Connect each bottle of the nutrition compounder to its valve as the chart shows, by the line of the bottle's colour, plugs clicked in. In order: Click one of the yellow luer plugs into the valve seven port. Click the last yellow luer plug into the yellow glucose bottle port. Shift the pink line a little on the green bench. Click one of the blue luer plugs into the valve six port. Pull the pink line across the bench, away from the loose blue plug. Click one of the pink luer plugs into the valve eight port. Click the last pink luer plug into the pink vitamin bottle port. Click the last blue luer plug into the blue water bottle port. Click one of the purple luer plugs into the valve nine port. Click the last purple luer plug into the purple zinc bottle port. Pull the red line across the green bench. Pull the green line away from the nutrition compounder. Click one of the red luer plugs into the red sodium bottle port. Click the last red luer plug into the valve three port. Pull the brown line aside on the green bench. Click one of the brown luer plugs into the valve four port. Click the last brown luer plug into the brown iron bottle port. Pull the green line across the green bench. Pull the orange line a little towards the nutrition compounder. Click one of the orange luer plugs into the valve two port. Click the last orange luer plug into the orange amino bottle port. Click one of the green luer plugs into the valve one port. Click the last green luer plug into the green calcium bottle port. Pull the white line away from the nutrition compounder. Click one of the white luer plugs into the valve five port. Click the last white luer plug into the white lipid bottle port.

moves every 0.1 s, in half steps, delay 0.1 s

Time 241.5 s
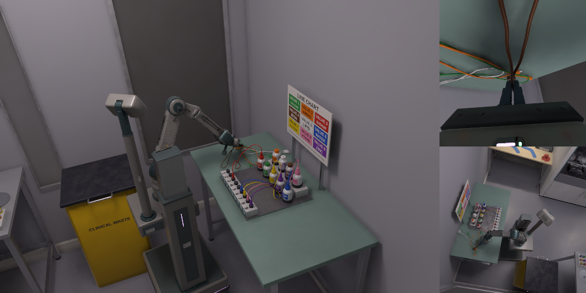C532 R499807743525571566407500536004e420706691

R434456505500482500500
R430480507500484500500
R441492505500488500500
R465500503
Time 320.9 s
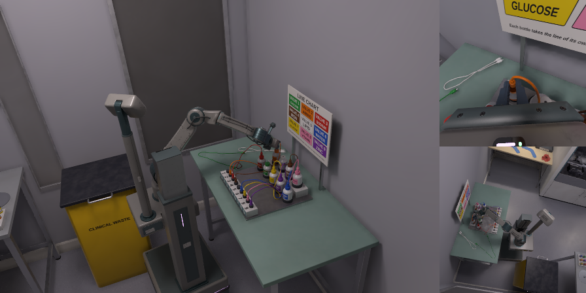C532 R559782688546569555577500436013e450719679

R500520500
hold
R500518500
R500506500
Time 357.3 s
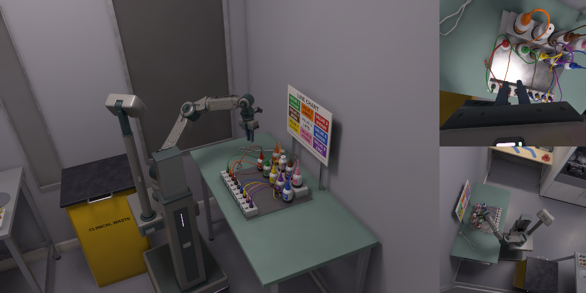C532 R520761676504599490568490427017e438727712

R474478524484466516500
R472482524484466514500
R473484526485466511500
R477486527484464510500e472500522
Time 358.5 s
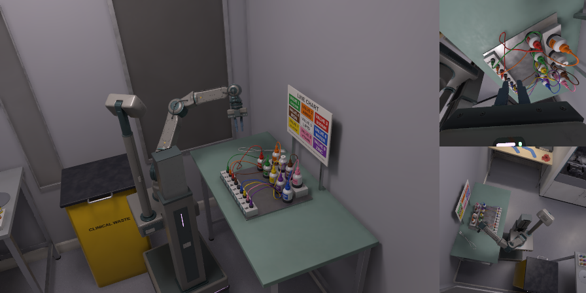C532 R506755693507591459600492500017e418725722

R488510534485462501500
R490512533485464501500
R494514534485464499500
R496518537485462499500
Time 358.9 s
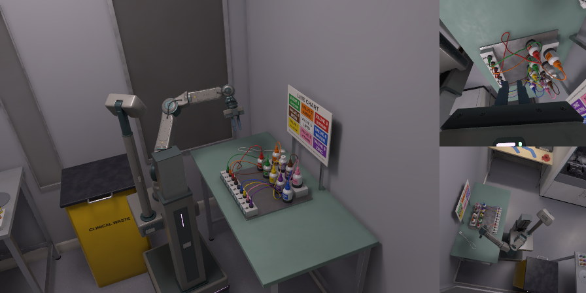C532 R504757700518586453596494527017e408725726

R496520537485462499500e455508515
R498522539485462499500e457510517
R501526542485462499500e460508513
R504528543487462498500e463506508
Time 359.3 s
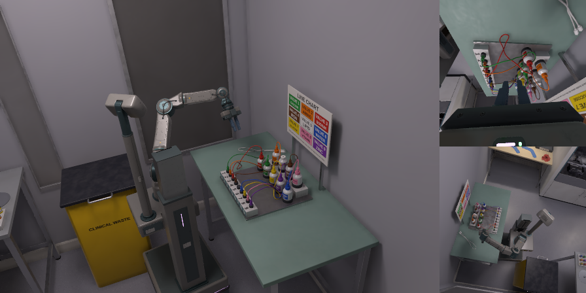C532 R504761708532581450585498552017e399726729

R507532544487462498500
R510536549487462500500
R514540552487462500500
R518548553489462499500
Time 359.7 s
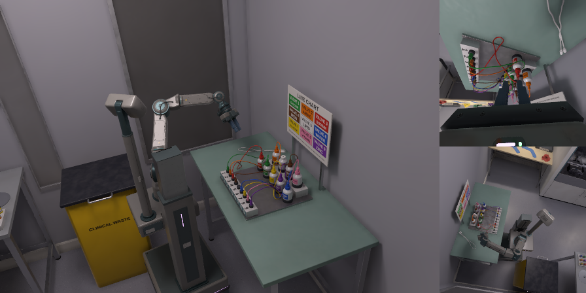C532 R506768718546576454568504573017e392728730

R522552558490462501500e495510510
R527558561493460504500e507508508
R534564562497460505500
R538572563503460508500
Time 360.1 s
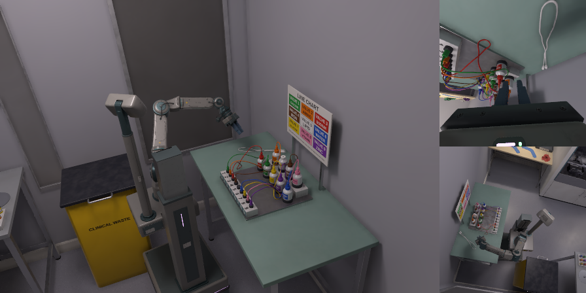C532 R512782731557574465542511590017e392730732

R540576562506462513500
R541578558511464515500
R538578549517468518500e571488478
R529572537518474517500e568488475
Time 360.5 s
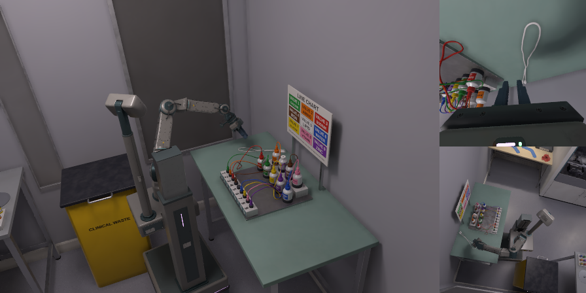C532 R520798743556582484517508598017e405728729

R519566525518480517500e561488473
R508550512512488511500
R503534501
R498522501
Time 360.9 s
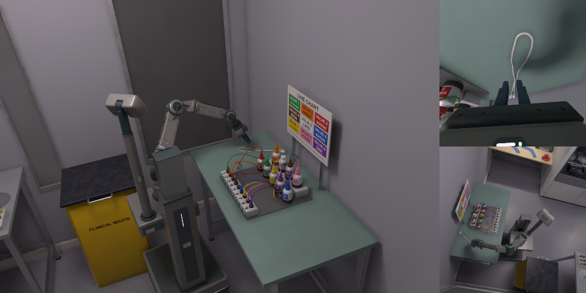C532 R523808746550586496507501600017e413727726

R500512500
hold
R500502500
hold
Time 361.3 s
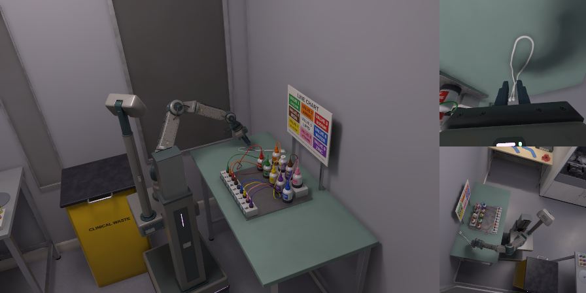C532 R523811747550586496507501600017e414728727

hold
R512518498502502499500
R527538497
R535550499500504500500
R532548500
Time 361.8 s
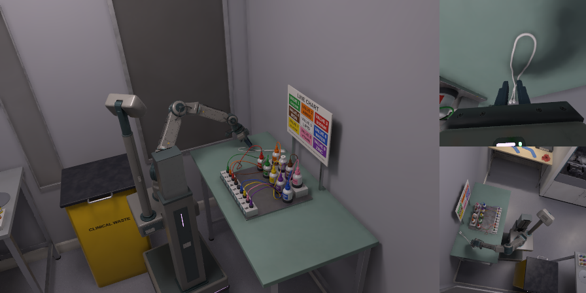C532 R526816746550586496508500600017e417730728

R517540501500502500500
R506530500
R500520500
R500516500e509500495
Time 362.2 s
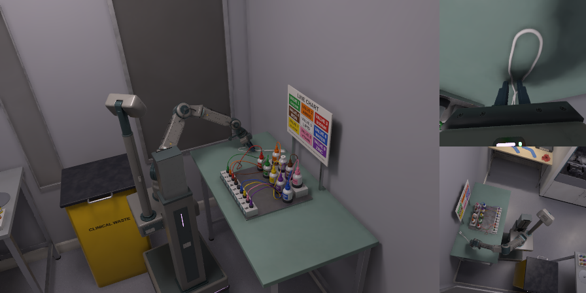C532 R529823746550586495509500600017e422735730

hold
R500506500
hold
hold
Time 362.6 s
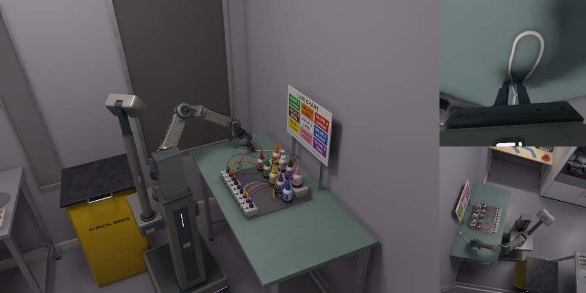C532 R529824746550586495509500600017e423735729

R500504500500500500483
R500502500
hold
hold
hold
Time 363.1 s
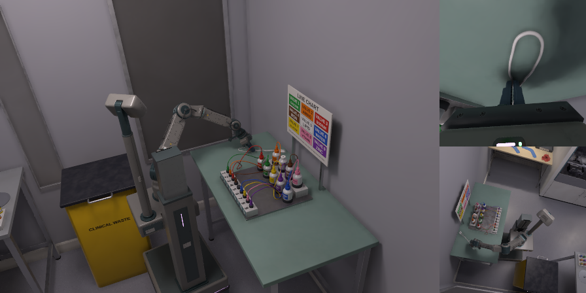C532 R529824746550586495510500600003e423735729

hold
R491484505500496500500
R480466511500490500500
R461452528500484500500
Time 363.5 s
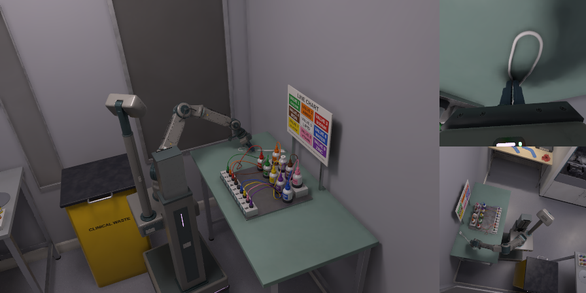C532 R528822747550586496508500600003e422734729

R448458545501478502500e468456473
R439478563498476501500e468468481
R441500569500478500500e473484494
R452526558500480500500e488496502
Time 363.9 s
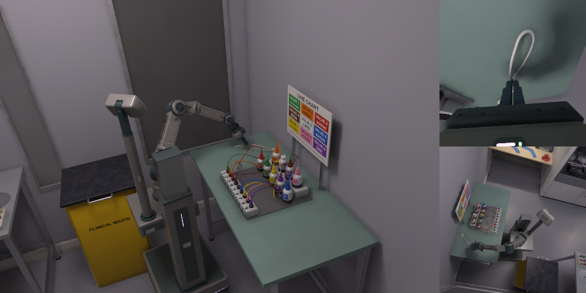C532 R518816757550586503492500600003e416726724

R469538538500484500500e504502501
R487530517
hold
hold
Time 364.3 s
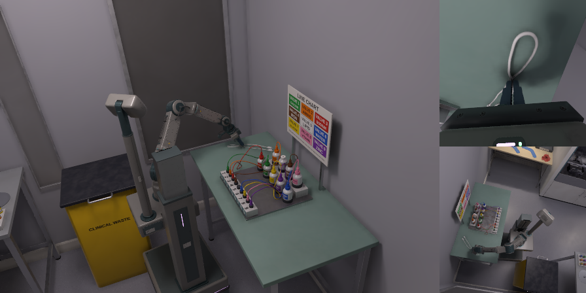C532 R512822764550586508484500599003e415726725

hold
hold
hold
R500500500500500500525
hold
